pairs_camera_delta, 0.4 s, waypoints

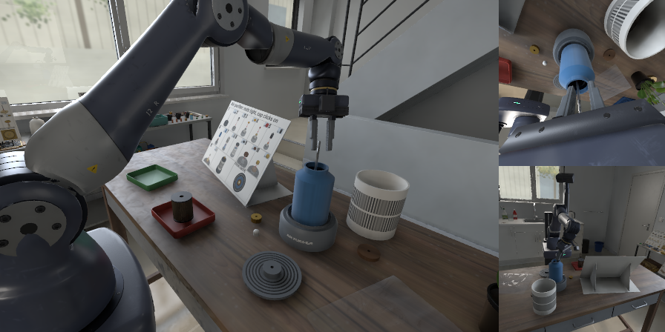R 178 -50 615, -3 100 2, 100 3 -2, 26. Base. Camera 438, 3 -92 -40

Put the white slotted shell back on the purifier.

position x=+29 y=+10 z=+0 rotation rx=+4.1 ry=+27.8 rz=+10.6 | base forward=+0 left=+0 turn_left=+0.0
